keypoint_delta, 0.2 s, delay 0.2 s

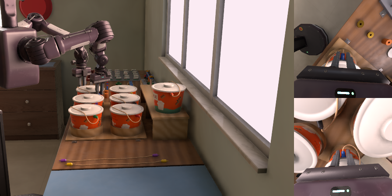R -271 523 1886, -9 99 10, -75 0 -66, 20. L -399 525 2032, 0 100 0, 75 0 67, 20. Base. Camera 644, 1 28 96, 100 -2 0

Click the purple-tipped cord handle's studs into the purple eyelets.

R505465496501501499500501500 L497464501500501500500501501 B500500500
